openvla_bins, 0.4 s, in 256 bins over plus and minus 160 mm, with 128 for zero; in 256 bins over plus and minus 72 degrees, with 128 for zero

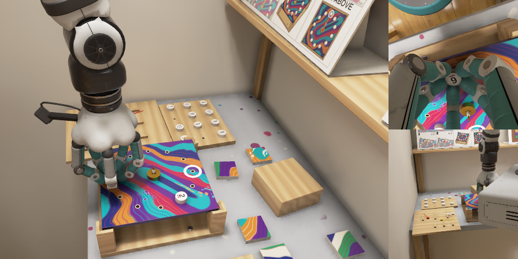R -148 79 592, -5 80 60, 85 -28 45, 18, tips 0 -18 145, 17 -6 144, 10 13 145, -10 13 144, -15 -5 145. Base. Camera 510, 5 -80 -59

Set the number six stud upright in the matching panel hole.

129 132 129 128 131 130 26 128 128 128 128 128 128 128 128 128 128 128 128 128 128 128 128 128 128
